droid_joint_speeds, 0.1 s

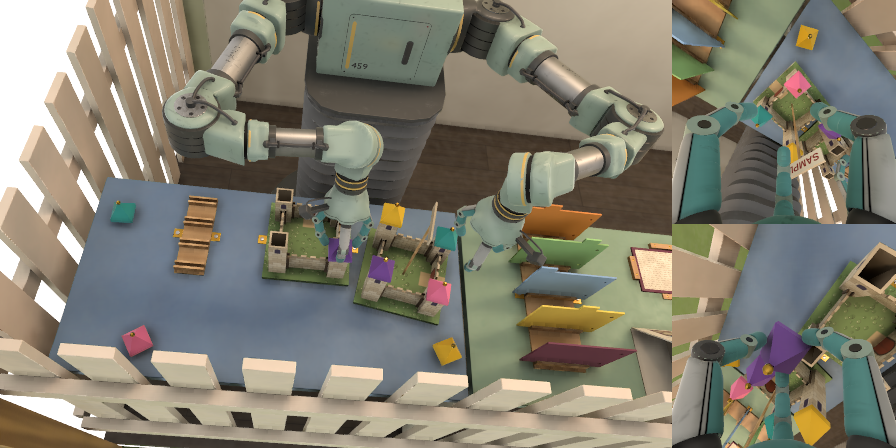R joints 92 24 -90 118 -145 111 59, 486 -55 206, 36 1 -93, -93 0 -36, 49, tips 0 -31 145, 30 14 146, -31 15 146. L joints 100 38 -85 98 -124 125 -6, 505 198 287, 0 0 -100, 92 -39 0, 68, tips 0 42 147, 36 -21 147, -36 -21 147. Torso joints 391. Base. Camera 952 -149 1129, -49 8 -87, -4 99 11

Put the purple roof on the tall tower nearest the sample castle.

[-0.13, -0.02, -0.11, 0.12, -0.17, -0.03, 0.17, 0.76, 0.000, 0.000, 0.000, 0.000, 0.000, 0.000, 0.000, 0.000, 0.000, 0.00, 0.00, 0.00, -0.01, 0.00, 0.00, 0.00, 0.52, 0.000, 0.000, 0.000, 0.000, 0.000, 0.000, 0.000, 0.000, 0.000, 0.000, 0.000, 0.000, 0.00]
